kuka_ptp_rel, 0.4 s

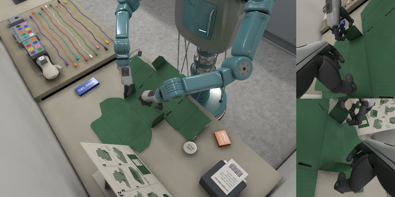R joints 72 15 -84 64 66 -43 -9, 594 -21 849, 10 -9 -99, 54 84 -2, 22, tips 17 21 107, 17 73 108, 6 44 74. L joints 52 22 -35 69 64 -70 -45, 583 148 870, 3 -1 -100, -43 90 -2, 22, tips 16 -22 107, 17 -73 107, 6 -44 75. Torso joints 325. Base. Camera 907 596 1700, -34 -48 -81, -75 65 -8

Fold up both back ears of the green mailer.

R: PTP_REL {A1 -0.97, A2 -2.12, A3 4.59, A4 -8.18, A5 16.59, A6 -3.94, A7 -29.14}
R: GRIP(22.1)
L: PTP_REL {A1 8.89, A2 -1.01, A3 -0.29, A4 -19.20, A5 10.18, A6 -10.15, A7 -31.67}
L: GRIP(22.0)
